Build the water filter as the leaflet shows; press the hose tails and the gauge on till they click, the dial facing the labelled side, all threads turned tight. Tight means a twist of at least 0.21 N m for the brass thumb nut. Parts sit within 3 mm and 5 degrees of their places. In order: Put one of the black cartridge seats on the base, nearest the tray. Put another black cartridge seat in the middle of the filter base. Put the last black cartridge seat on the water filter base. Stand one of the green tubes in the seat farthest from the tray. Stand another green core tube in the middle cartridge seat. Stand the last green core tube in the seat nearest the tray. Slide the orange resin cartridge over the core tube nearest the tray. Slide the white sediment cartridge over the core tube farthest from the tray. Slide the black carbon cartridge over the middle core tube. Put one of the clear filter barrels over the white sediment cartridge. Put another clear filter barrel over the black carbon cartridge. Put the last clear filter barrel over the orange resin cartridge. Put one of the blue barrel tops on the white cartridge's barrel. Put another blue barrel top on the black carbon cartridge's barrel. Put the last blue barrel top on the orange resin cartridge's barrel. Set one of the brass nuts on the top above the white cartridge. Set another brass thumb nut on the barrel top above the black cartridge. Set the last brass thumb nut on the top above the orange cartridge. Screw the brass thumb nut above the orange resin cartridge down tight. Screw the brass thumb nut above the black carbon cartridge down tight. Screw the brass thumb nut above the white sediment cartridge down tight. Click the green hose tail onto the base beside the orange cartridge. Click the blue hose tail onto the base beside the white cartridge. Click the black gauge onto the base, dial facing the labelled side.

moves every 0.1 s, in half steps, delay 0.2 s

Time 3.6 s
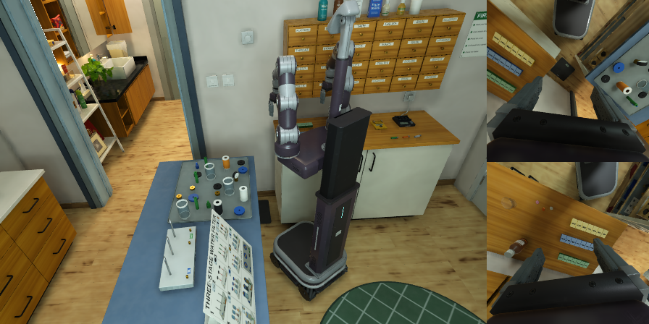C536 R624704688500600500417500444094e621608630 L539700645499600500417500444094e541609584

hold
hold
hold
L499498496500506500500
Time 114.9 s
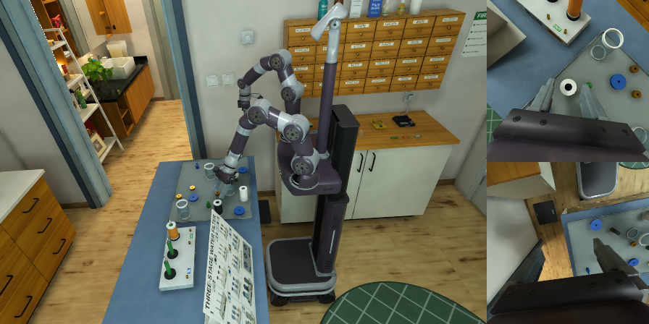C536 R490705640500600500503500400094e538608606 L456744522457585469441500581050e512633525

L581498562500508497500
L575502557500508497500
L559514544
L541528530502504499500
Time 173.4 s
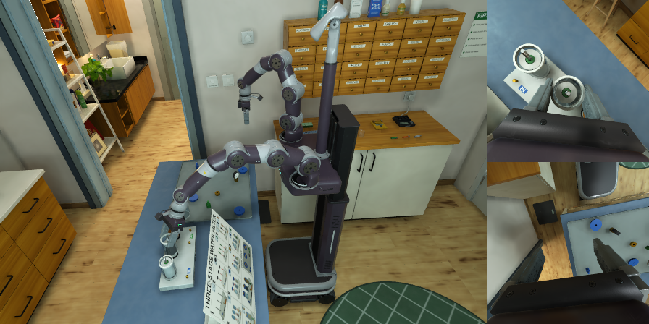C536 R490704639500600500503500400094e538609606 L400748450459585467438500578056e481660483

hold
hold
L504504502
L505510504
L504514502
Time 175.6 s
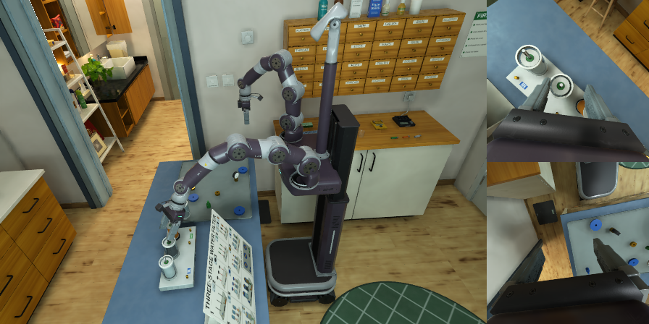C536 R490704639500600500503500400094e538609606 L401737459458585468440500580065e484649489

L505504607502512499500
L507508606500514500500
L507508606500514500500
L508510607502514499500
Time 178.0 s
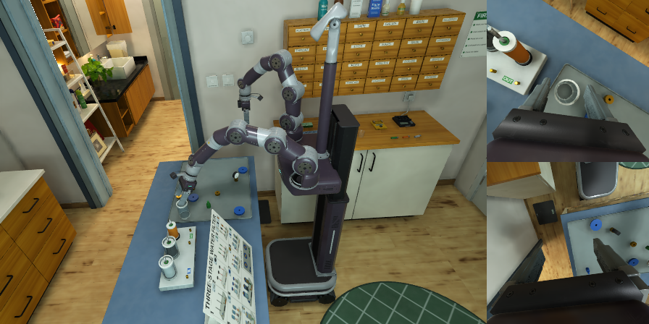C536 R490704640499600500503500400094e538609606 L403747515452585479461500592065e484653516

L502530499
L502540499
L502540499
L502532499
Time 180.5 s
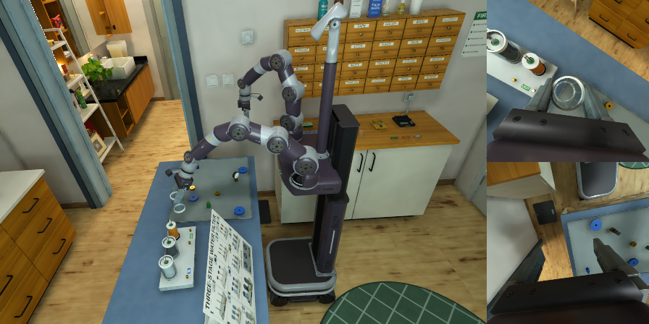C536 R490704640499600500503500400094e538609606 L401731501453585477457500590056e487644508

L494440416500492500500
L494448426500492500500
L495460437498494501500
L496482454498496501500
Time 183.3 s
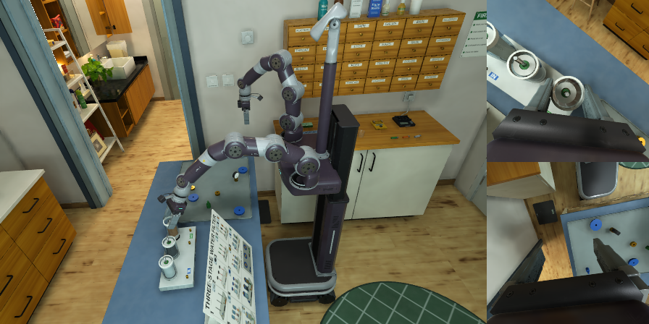C536 R490704640499600500503500400094e538609606 L397748476455585473449500586056e480657496

hold
hold
L502498499
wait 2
L504504499
L506512501
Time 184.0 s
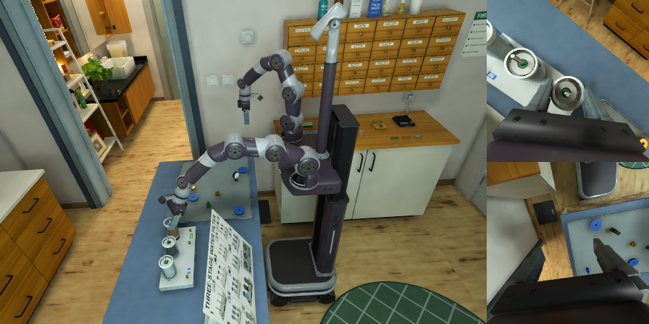C536 R490704640500600500503500400094e538609606 L397748476455585473449500586056e480658496

L504516499
L503514500
hold
L503500500
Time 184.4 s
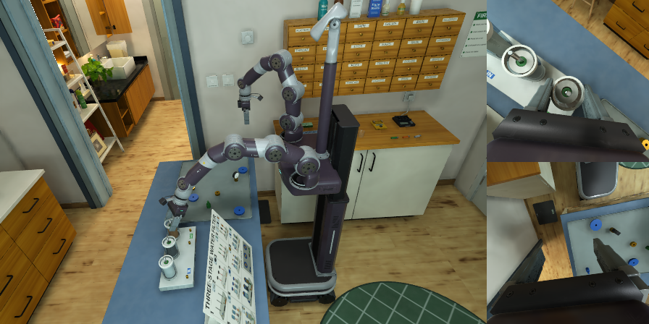C536 R490704640499600500503500400094e538609606 L398751476455585473449500586056e479659496

hold
hold
L502498499500500500510
L502498499500500500509
hold
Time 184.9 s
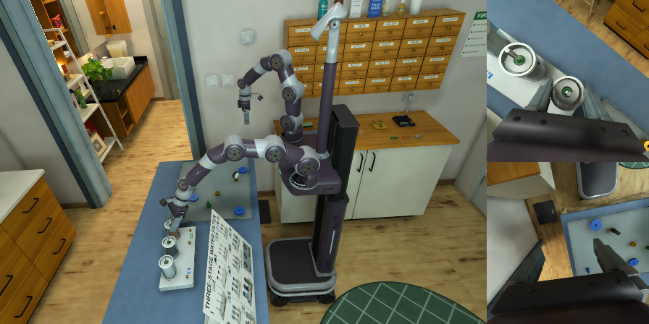C536 R490704640499600500503500400094e538609606 L398751476455585473449500586066e479660496

hold
L503484500
L503460500
L504440502
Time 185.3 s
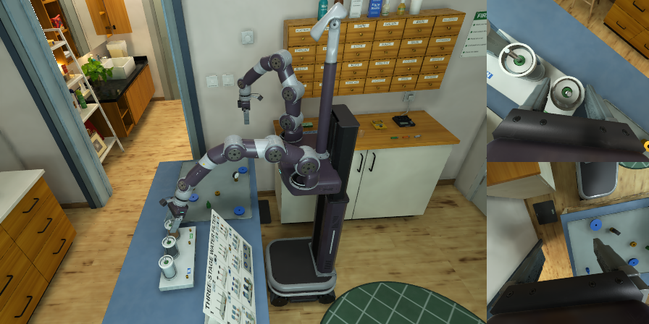C536 R490704640500600500503500400094e538609606 L398750476455585473449500586065e480659496

L505434507
L507446520502502499500
L508468536502506499500
L511494556500508500500
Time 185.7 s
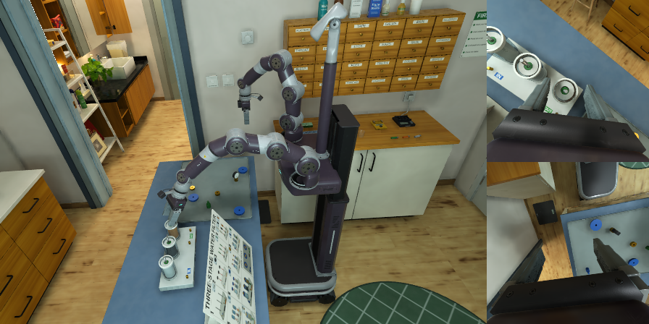C536 R490704640500600500503500400094e538609606 L398738478455585473449500586065e483650497

L514514581500510500500
L516528594500514500500
L518532598500514500500
L521534598500514500500
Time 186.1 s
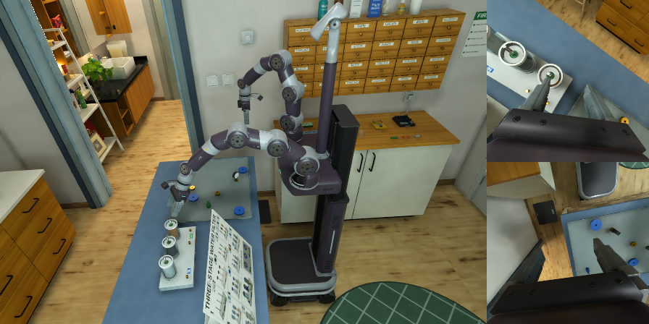C536 R490704640500600500503500400094e538609606 L401741496453585477458500591065e484649504

L519532599500514500500
L518532598502514499500
L518534598503514500500
L519534599501514502500
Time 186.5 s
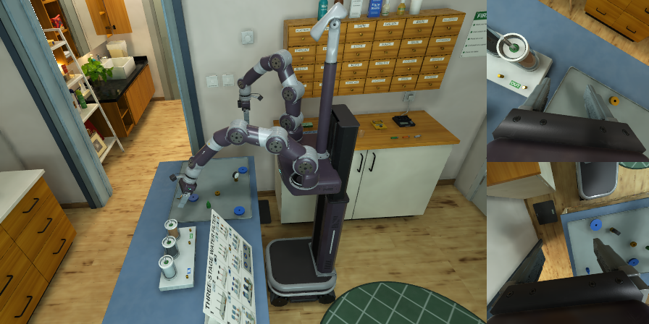C536 R490704640500600500503500400094e538609606 L404747515451585481466501594065e484652515

L519532599500516500500
L519530592502514499500
L515528583503512500500
L514530564501510502500
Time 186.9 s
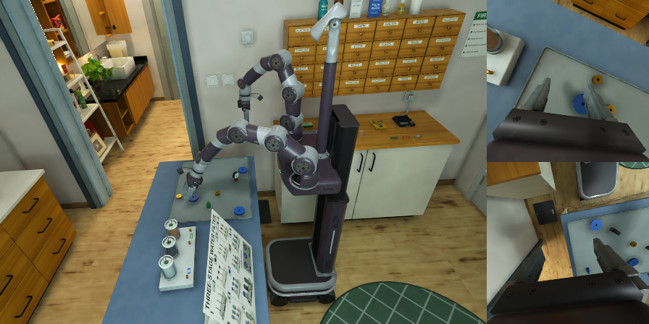C536 R490705640500600500503500400094e538609606 L408756539449585488477500597065e485658526

L509536540500508500500
L505538521
L503534508
L502524499
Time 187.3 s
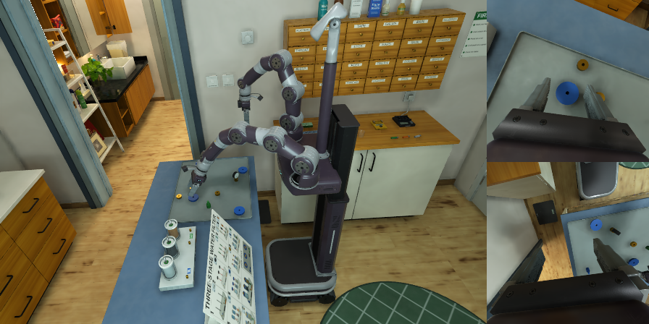C536 R490705640499600500503500400094e538609606 L409763547449585489481501598065e485666532

hold
hold
hold
hold
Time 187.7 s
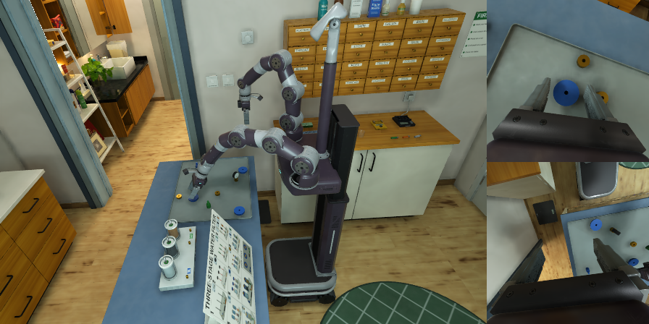C536 R490704640499600500503500400094e538609606 L409766547449585490481500598065e485668532

hold
L504516499
L506530501
L504532499
L502524499
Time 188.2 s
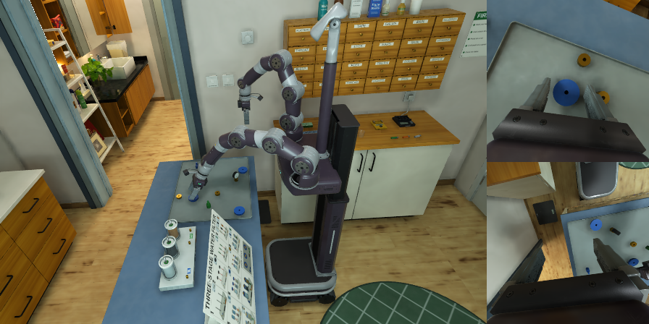C536 R490705640499600500503500400094e538609606 L410770548449585490481500598065e484671533

L502512499
hold
hold
L503498498501500502494
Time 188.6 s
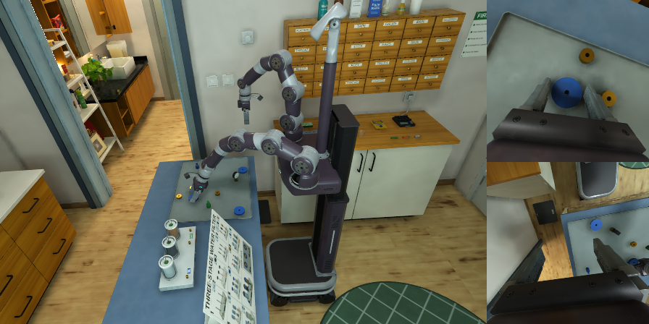C536 R490705640500600500503500400094e538609606 L410773548449585490481500598065e484674533

hold
L500498497500500500494
hold
L503498498500500500494
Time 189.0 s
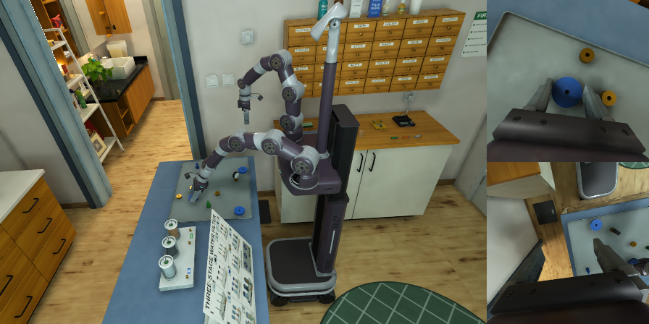C536 R490705640499600500503500400094e538609606 L410773548449585490481500598053e484674533

L503498498
L502498499500500500494
hold
hold
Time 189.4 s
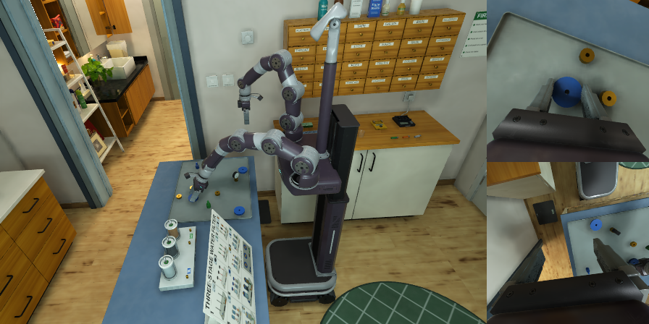C536 R490705640499600500503500400094e538609606 L410773548449585490481500598052e484674533

L503472493
L502444486
L501430467500496500500
L500432446500492500500
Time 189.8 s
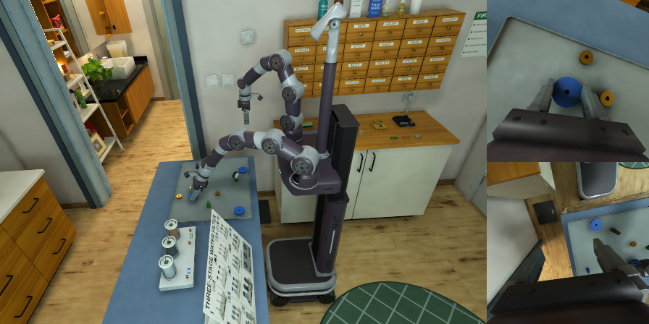C536 R490705640500600500503500400094e538609606 L410766546448585490481500598052e485669532

L499440422500488500500
L496448405500486500500
L496454397500486500500
L496456395499484498500
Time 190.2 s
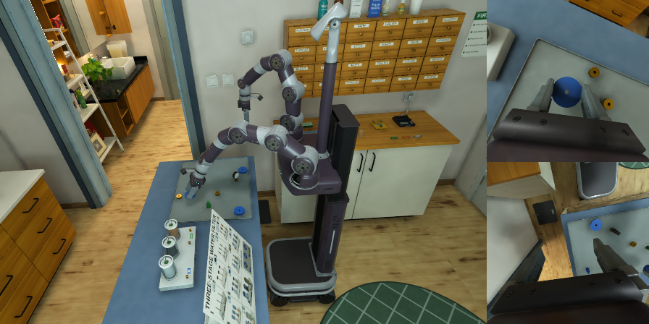C536 R490705640500600500503500400094e538609606 L409755532449585486474500597052e486657524

L496456397499484498500
L496454397500486500500
L496454397500486500500
L497456396500484500500
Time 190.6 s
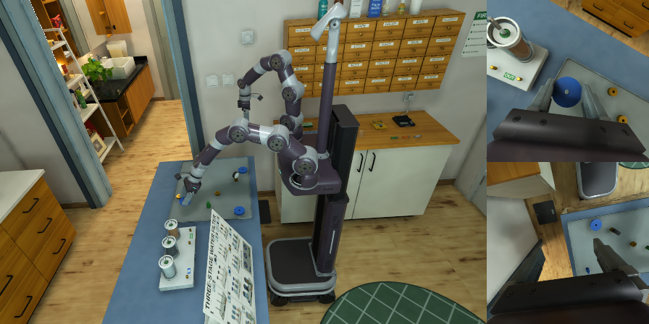C536 R490705640500600500503500400094e538609606 L407746510451585481464500593052e486649512

L497456399498484501500
L497456399497486500500
L497456399499486498500
L496458397500486500500
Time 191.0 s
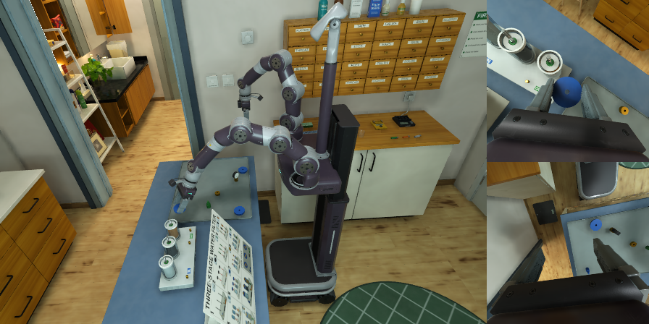C536 R490704640499600500503500400094e538609606 L406737488454585476454500589052e487643502

L496466397498486501500
L496474395498486501500
L496480392500486500500
L494486391500486500500
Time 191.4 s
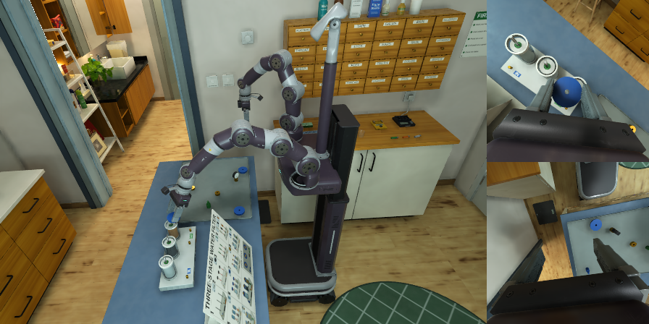C536 R490704640499600500503500400094e538609606 L405730465457585471445500583052e488642491

L494494391498486501500
L495498393498488501500
L497496399498488501500
L498498411498490501500
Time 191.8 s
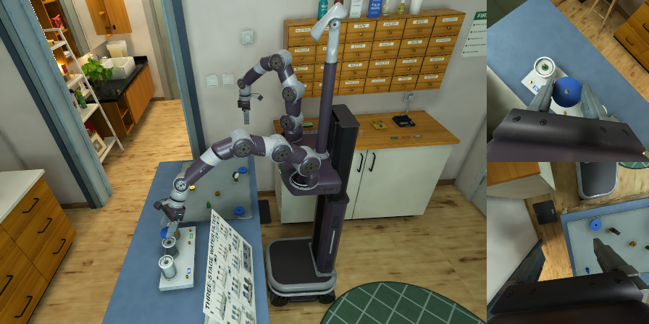C536 R490704639499600500503500400094e538609606 L403728442460586468437500578052e487648480

L498510432498492501500
L499522454498494501500
L500528476
L500524493
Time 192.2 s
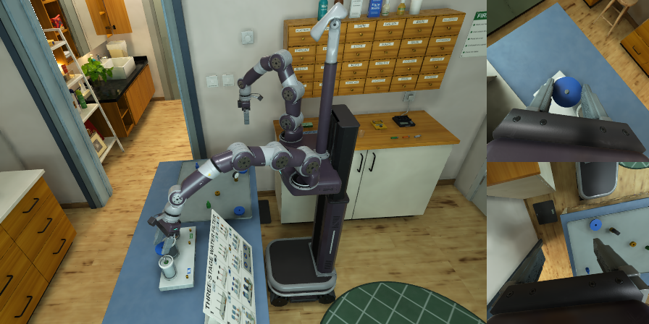C536 R490704639499600500503500400094e538609606 L403731426462586465432500574052e485657472

L500512500
hold
hold
hold
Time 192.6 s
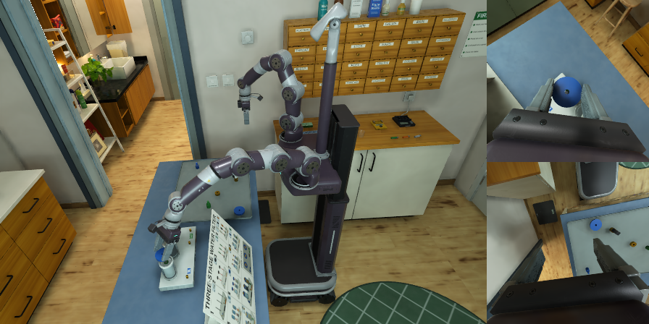C536 R490704639500600500503500400094e538609606 L402735425462585464432500573052e484659471

hold
hold
hold
L502498503
hold
L502498503
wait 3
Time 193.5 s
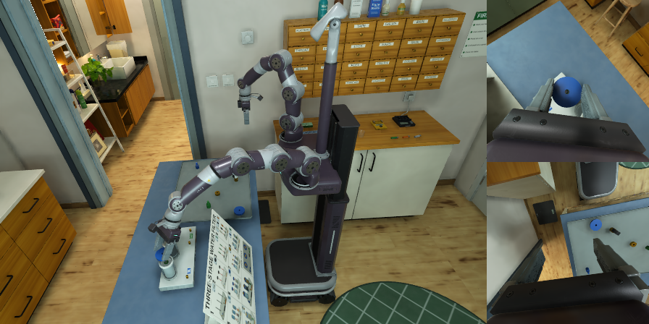C536 R490704639499600500503500400094e538609606 L402735426462585465432500573052e484659472

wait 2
L504504499
L504510499
L504512499
L503510500
hold
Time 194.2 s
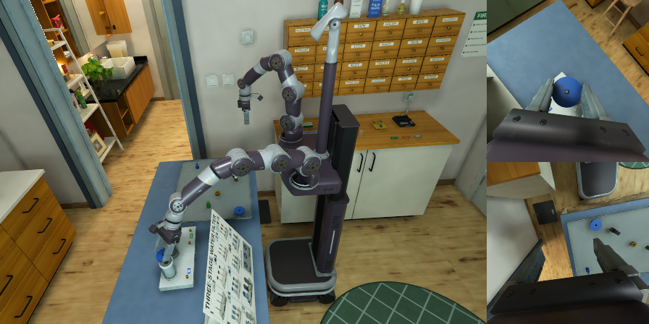C536 R490704639499600500503500400094e538609606 L403737425462585464432500573052e484660471

hold
hold
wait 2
L503508500
L503518500
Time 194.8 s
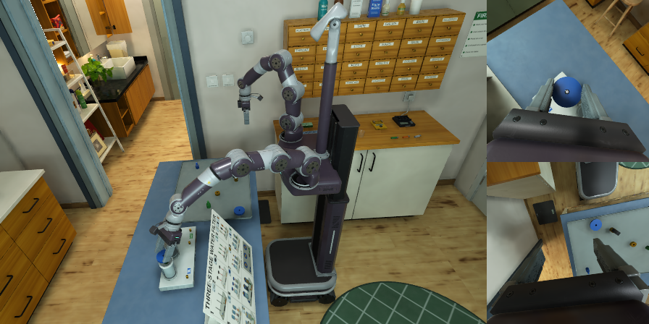C536 R490704639499600500503500400094e538609606 L403738425462585464432500573052e484661471

L503522500
L503522500
L503520500
L503518500
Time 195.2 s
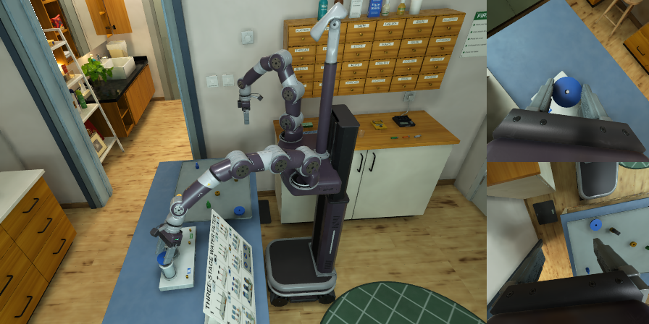C536 R490704639499600500503500400094e538609606 L403741425462585464432500573052e483663471

L503508500
hold
hold
hold
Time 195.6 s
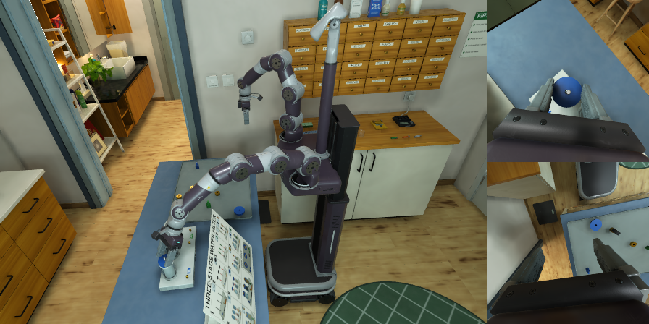C536 R490704639499600500503500400094e538609606 L403745426462585464432500573052e483665471

L503498500500500500512
hold
hold
hold
L503494500
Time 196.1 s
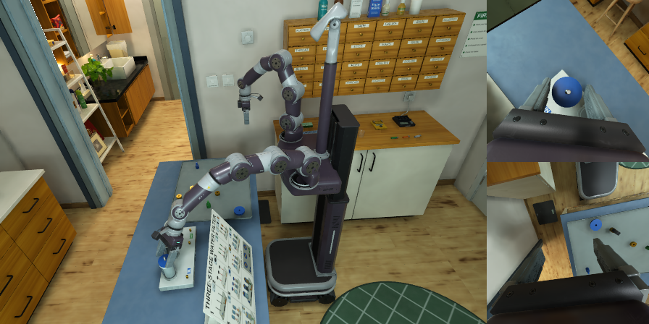C536 R490704639499600500503500400094e538609606 L403745426462585464432500573064e483665471

L503470500
L503442500
L503416500
L504400502
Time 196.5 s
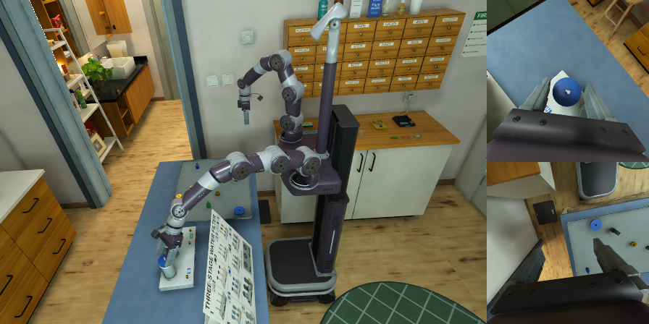C536 R490704639500600500503500400094e538609606 L403739425462585464432500573064e484661471

L505392504
L506392505500498500500
L513398515
L525406529502496499500
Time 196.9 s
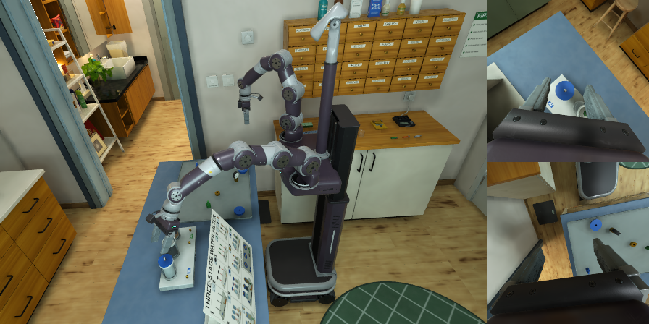C536 R490704639500600500503500400094e538609606 L403717426461585464432500573064e488650473

L540422545502492499500
L553440560500490500503
L562464573499488498500
L567482580500488497500
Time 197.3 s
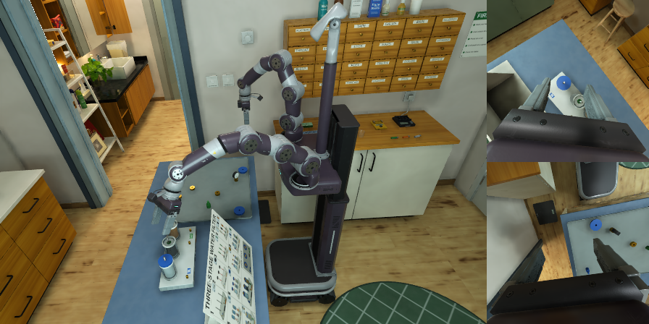C536 R490704639500600500503500400094e538609606 L410701435463585462428500570067e496634480

L569496583502488499500
L569500583502486499500
L569500583502486499500
L571500582500486497500
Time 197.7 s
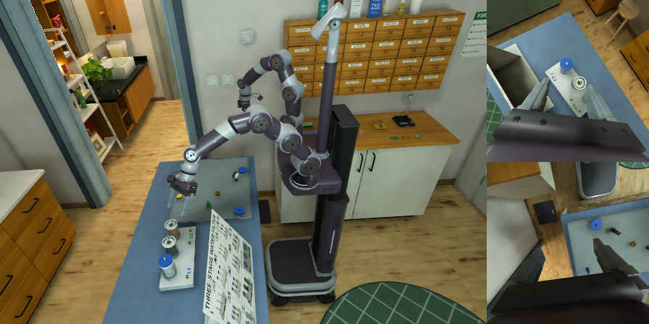C536 R490704640500600500503500400094e538609606 L424699452466585459422499563067e507622491

L571500582500488497500
L569502583502488499500
L570508580503488498500
L567518580503488498500
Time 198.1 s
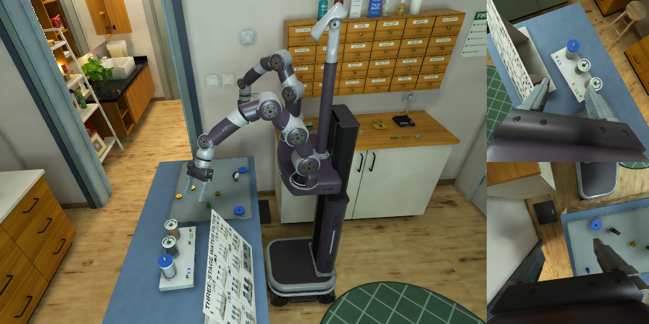C536 R490704640500600500503500400094e538609606 L439699470470584456417500556067e517615499

L564536575500490497500e517490530
L560554570502494499500e504498527
L550570560e491508526
L543582553e478520528
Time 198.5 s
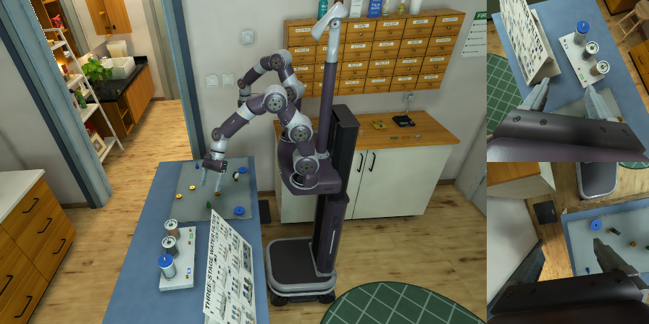C536 R490704640500600500503500400094e538608606 L452706487473585454413500550067e522613506

L539586548e468528530
L538588546e464532536
L539588548502502499500e463536541
L539588548
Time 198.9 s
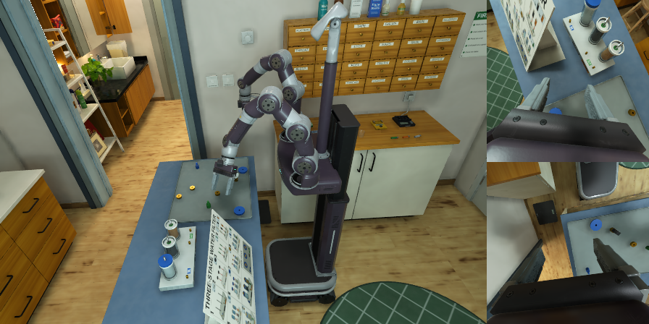C536 R490704640500600500503500400094e538608606 L461724498474585454413500550067e516618513

L538586546
L538586546503502500500
L538586546
L537586545
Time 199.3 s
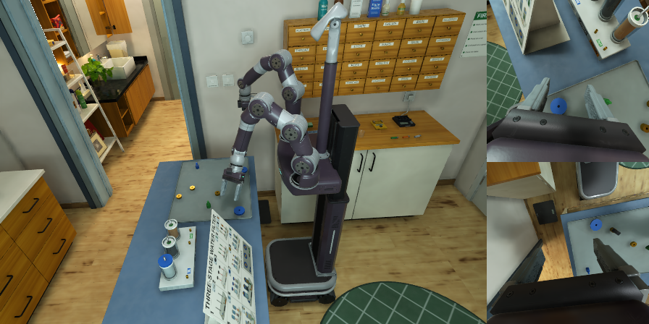C536 R490704640499600500503500400094e538609606 L469743508474585454414500550067e508629523

L530582535502502499500
L519574523
L511558512
L505538504501502502500
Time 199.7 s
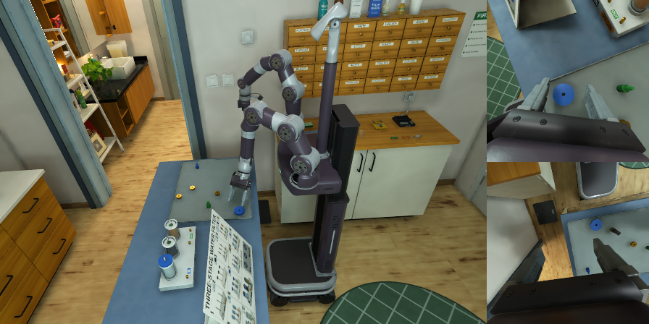C536 R490705640499600500503500400094e538609606 L475761516474585454414501551067e504644534

L503518500
L502504499
hold
hold
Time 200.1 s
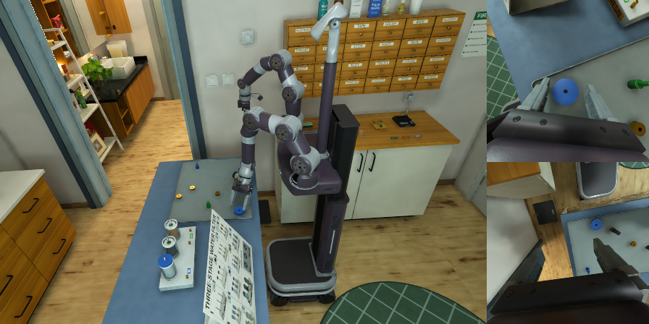C536 R490704640499600500503500400094e538609606 L475766517473585455414500551067e502649536

hold
hold
hold
L499498496
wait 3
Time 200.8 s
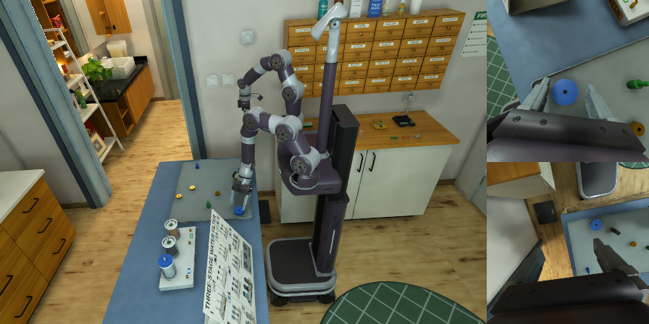C536 R490705640499600500503500400094e538609606 L475766516473585455414500551067e502649535

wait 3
L505516497
L508532497
L507532495
L503524498
hold
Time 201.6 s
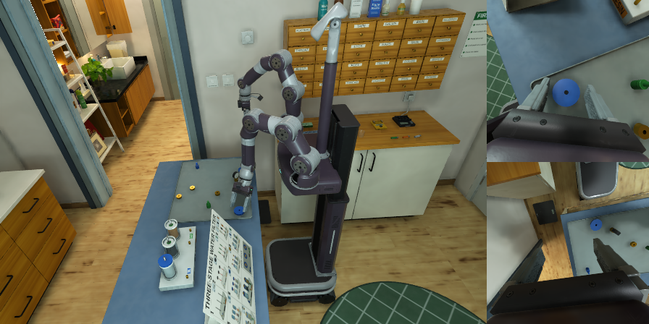C536 R490704640499600500503500400094e538609606 L476771516473585455414500551067e501653536

L502502499
hold
L502500499502500499494
hold
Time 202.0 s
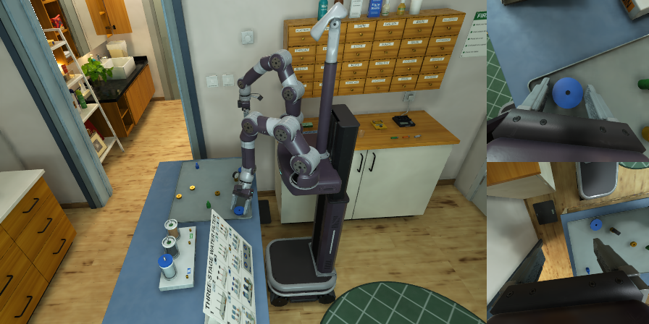C536 R490705640499600500503500400094e538609606 L476773516473585455414500551067e501655537

hold
L502498499501500502494
hold
L503498498500500500494
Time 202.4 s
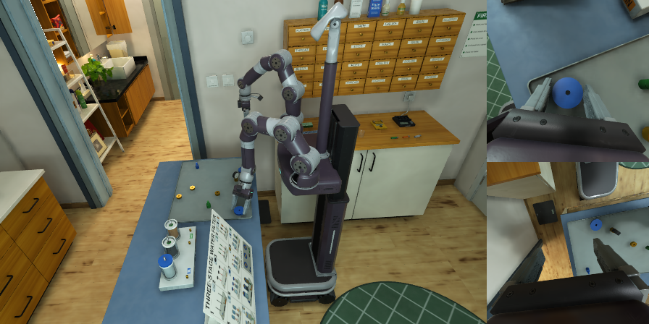C536 R490705640500600500503500400094e538609606 L476773516473585455414500551055e500655536

hold
L502498499500500500494
hold
hold
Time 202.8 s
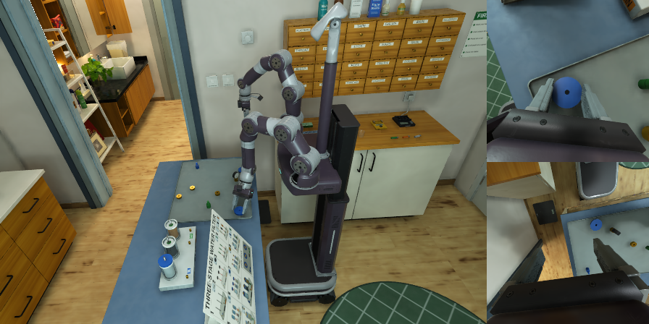C536 R490705640500600500503500400094e538609606 L476773516473585455414500551052e501655536

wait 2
L500478497
L497458492
L483458480
L467464464
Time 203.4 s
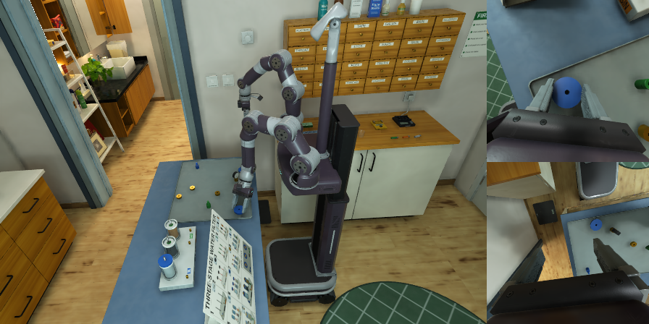C536 R490705640500600500503500400094e538609606 L475768515473585456414500552052e502650535

L447464450498502501500
L433462437
L427460432498502501500
L426458430498504501500
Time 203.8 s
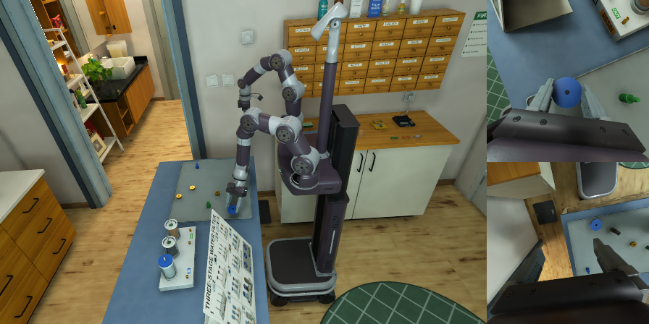C536 R490705640499600500503500400094e538609606 L465761506473585456415500552052e498644524

L427458432498504501500
L427458432498506501500
L425458433498508501500
L425456433498510501500
